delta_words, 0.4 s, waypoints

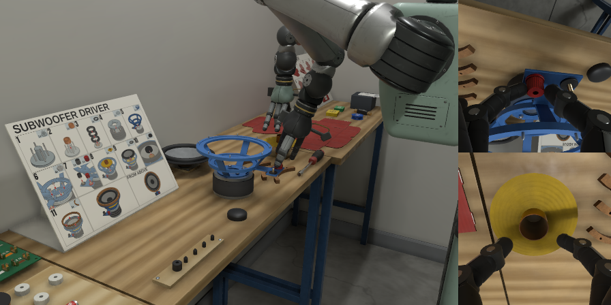R 201 416 1545, 1 100 -1, -47 0 -88, 48, tips 0 -34 145, 23 103 129, 0 32 147, -23 99 132. L 155 416 1169, -35 94 4, -30 -7 -95, 18, tips 0 20 144, 23 -86 142, 0 -16 146, -23 -84 142. Base. Camera 1380, 1 32 95, 100 -3 0

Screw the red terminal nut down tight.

R right 0 close 1t500500500i500499500m500500500r500504496 L down 1 away 1 ccw 10 close 3t500499500i500501500m500501500r500500500 B500500500
